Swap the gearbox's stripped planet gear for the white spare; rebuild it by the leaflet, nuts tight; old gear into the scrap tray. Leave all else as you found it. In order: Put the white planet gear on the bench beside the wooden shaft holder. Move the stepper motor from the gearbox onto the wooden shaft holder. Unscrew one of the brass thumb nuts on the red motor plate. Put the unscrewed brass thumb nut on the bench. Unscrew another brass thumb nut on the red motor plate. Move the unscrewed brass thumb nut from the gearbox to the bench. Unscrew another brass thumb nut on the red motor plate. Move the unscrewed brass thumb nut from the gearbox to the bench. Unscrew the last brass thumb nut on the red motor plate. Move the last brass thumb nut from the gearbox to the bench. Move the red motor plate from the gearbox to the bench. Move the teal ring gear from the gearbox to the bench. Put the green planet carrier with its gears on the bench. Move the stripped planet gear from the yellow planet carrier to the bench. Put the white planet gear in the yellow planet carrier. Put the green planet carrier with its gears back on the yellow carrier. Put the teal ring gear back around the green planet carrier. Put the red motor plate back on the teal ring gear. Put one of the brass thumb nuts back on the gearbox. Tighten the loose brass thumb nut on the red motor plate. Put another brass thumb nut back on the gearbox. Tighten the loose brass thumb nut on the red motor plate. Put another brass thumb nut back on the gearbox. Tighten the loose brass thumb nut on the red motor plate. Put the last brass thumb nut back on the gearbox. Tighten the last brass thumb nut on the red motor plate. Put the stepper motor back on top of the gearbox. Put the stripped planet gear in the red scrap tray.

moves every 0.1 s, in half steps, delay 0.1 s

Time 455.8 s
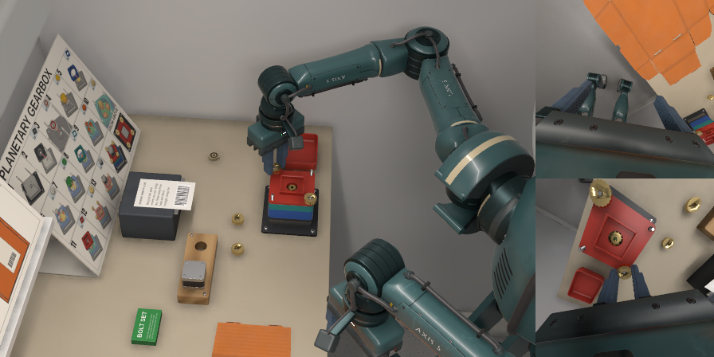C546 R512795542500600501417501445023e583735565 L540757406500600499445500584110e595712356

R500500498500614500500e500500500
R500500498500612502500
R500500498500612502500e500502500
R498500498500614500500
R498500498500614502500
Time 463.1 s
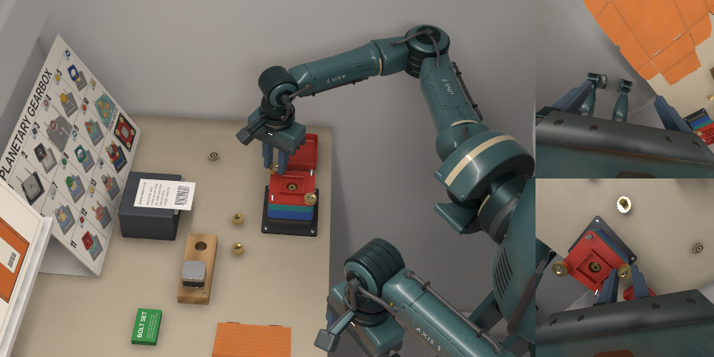C546 R512795542501600501423500564023e583735565 L540757406500600499445500584110e595712356

R498500498500614500500e500500500
R498500500502614500500
R498500500502614500500
R498500500502614502500e500498500
R498500500502614502500
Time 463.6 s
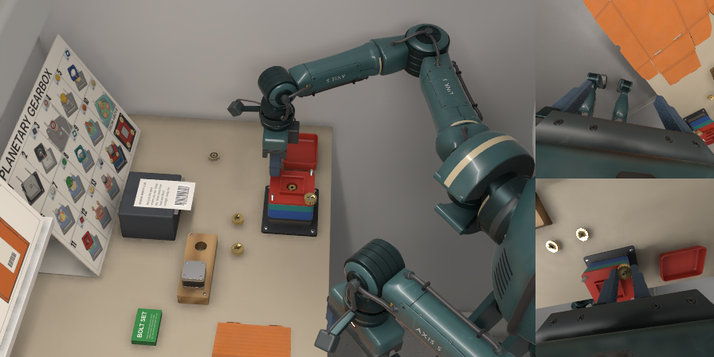C546 R513795542501600501517499599023e583734564 L540757406500600499445500584110e595712356

R498500500502614502500
R498500500500614500500e500500500
R498500500500614500500
R498500500500614500500
R498500500502614500500e500498500
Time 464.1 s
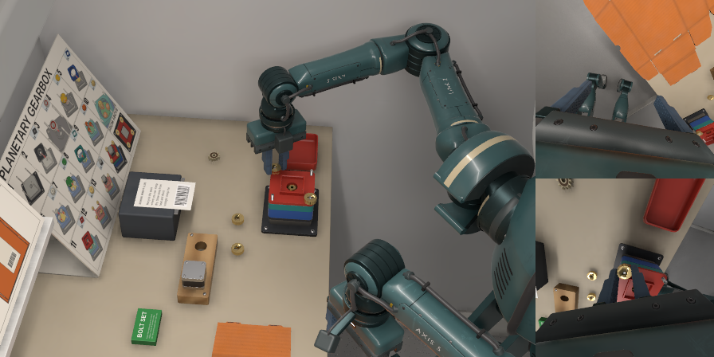C546 R512795542500600501594499533023e583733564 L540757406500600499445500584110e595712356

R498500500502614500500
R498500500500614500500
R500500500500606502500e502496500
R500500500500566502500
R500500500500524500500
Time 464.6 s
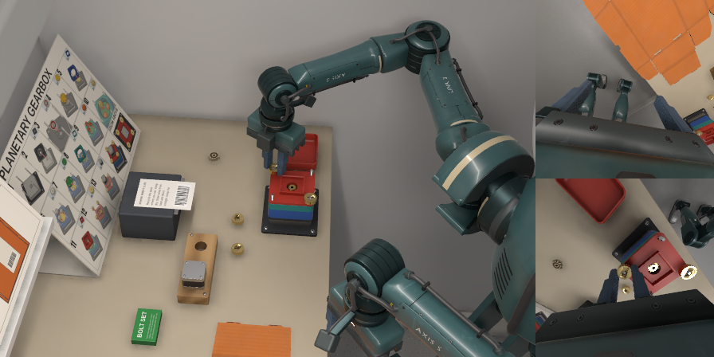C546 R512795542500600501577500436023e583732564 L540757406500600499445500584110e595712356

hold
hold
R500500500500500500510
hold
hold
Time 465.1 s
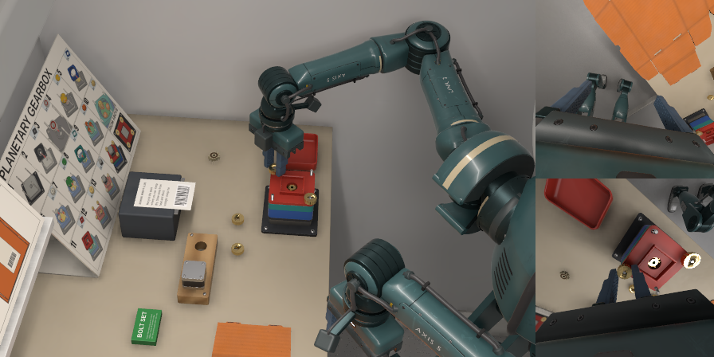C546 R512795542500600501569500428029e583732564 L540757406500600499445500584110e595712356

hold
R500500500500474500500
R500500500500428500500
R500500500500396500500e498506500
R500500500500386500500
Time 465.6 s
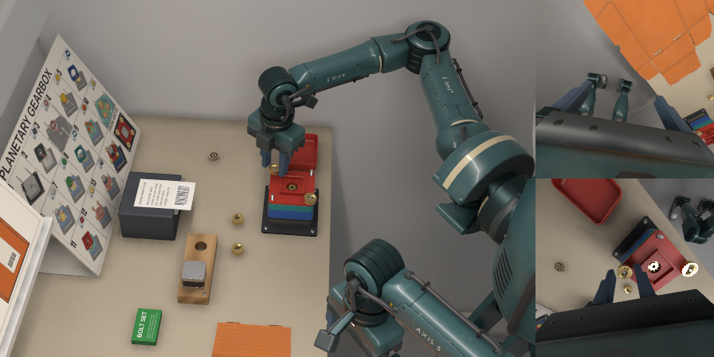C546 R512795542500600501585500447033e583732564 L540757406500600499445500584110e595712356

R500500500500384500500e498506500
R500500500500386500500
R500500500500386500500e498506500
R500500500500386500500
R500500500500384500500
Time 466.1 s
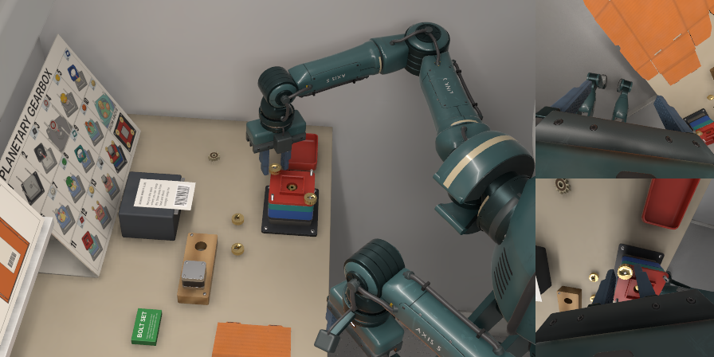C546 R512795542500600501588499548033e583733564 L540757406500600499445500584110e595712356

R502500500500384500500e500504500
R500498500500386500500
R500498500500384500500e504506502
R500500502500384500500
R500502500500384500500
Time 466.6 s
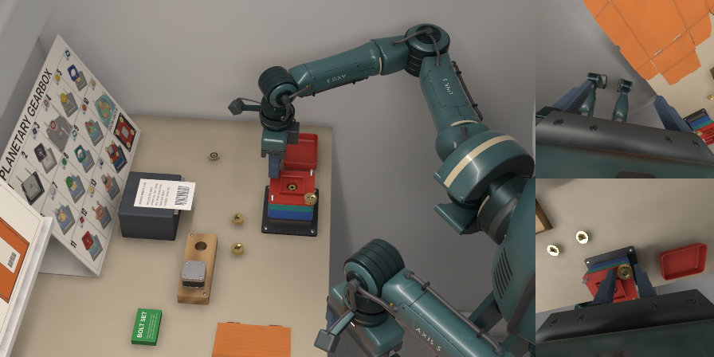C546 R512795542500600501500499600033e583734564 L540757406500600499445500584110e595712356

R500500502500384500500e500504500
R500500500500386500500
R500500500500386498500e502508502
R500500500500384498500
R498500500500384500500
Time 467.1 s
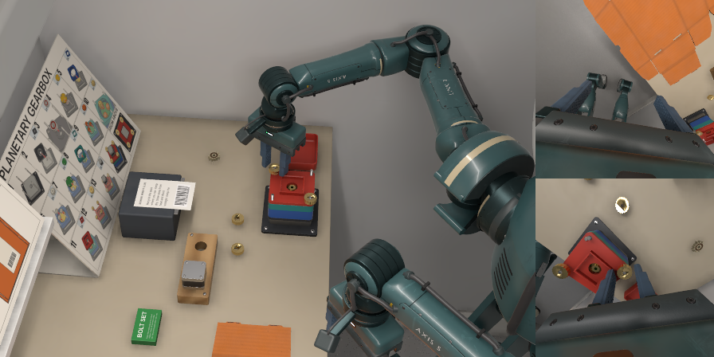C546 R512795542500600501412500548033e583735565 L540757406500600499445500584110e595712356

R500500500500384500500e500504500
R500498500500386500500
R500500500500386500500
R500500500500410500480e498506500
R500500500500454498500
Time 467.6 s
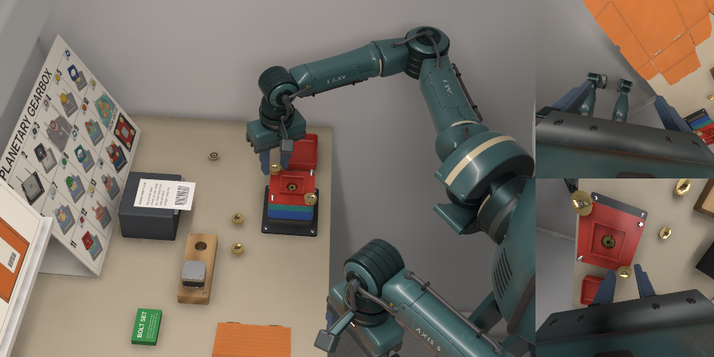C546 R512795542500600501416501446033e584735565 L540757406500600499445500584110e595712356

hold
R500502500500500500500
hold
hold
R500502500500526500500
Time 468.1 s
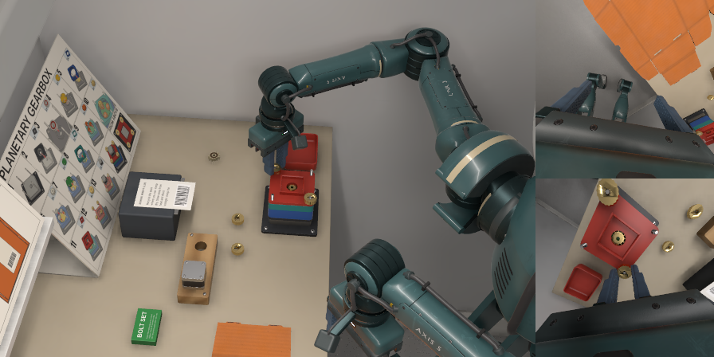C546 R512794542500600501428501430023e583736565 L540757406500600499445500584110e595712356

R500502500500572500500
R500502500500604500500
R500502500500614500500e500500500
R500502500500616500500
R500502500500618500500
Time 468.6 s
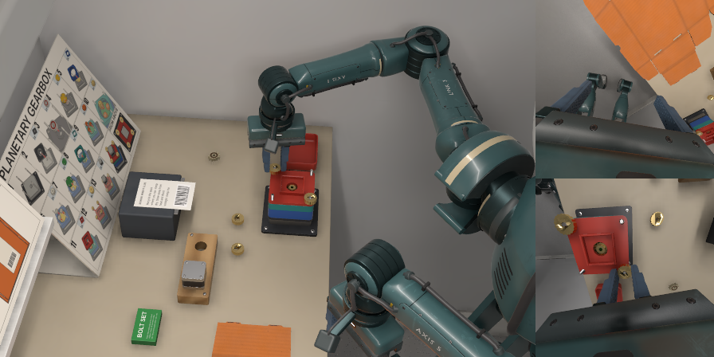C546 R512794542500600501400500499023e583735565 L540757406500600499445500584110e595712356

R500502500500616500500e500500500
R500502500500616500500
R500502500502616500500
R500502500502614500500e500498500
R500502500500614500500
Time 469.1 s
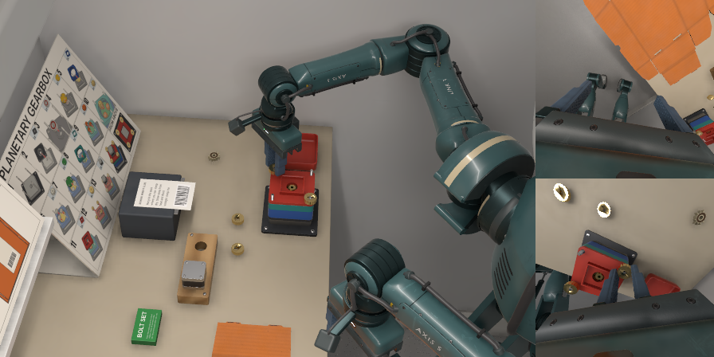C546 R512795542501600501452500588023e583734564 L540757406500600499445500584110e595712356

R500500500500616502500e502498500
R498500500502616502500
R498500500502616500500e498500500
R498500500500616500500
R498500500500616500500
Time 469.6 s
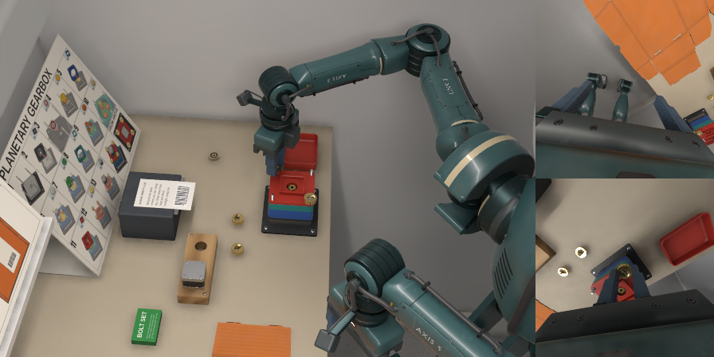C546 R512795542500600501554499584023e583734564 L540757406500600499446500584110e595712356

R500500500502614500500e500500500
R498500500502616500500
R498500500500616500500
R498500500500616500500e500498500
R498500500500614500500
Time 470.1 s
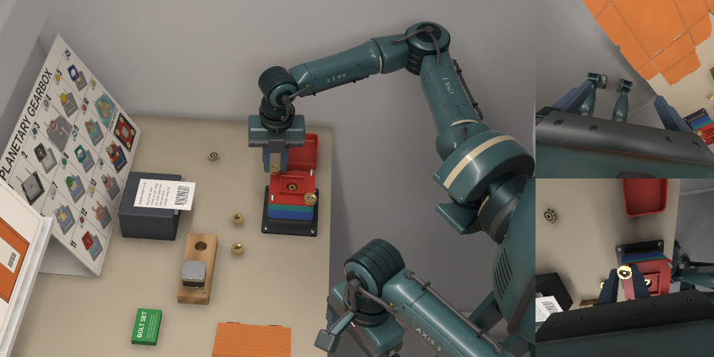C546 R512795542500600501600500493023e583733564 L540757406500600499445500584110e595712356

R500500500500616500500
R500500500500590500500
R500500500500544500500e500502500
R500500500500512500500
hold
